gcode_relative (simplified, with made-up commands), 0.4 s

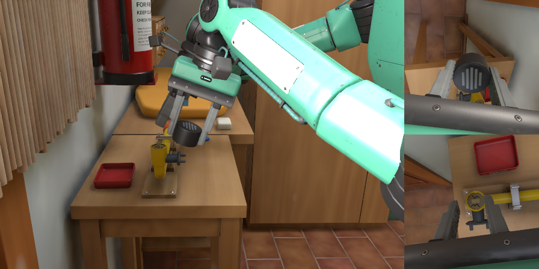R 652 -140 183, 48 -6 -88, -14 -99 -1, 36. L 627 50 212, 30 -11 -95, 91 -27 32, 45. Base. Camera 732 661 428, -20 -92 -33, -98 21 1

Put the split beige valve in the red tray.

T1 G91 G1 X5.9 Y6.9 Z-4.0 A-0.2 B-0.3 C-1.5 S35.6
T2 G91 G1 X-0.3 Y-0.1 Z0.2 A0.0 B0.0 C0.0 S35.7
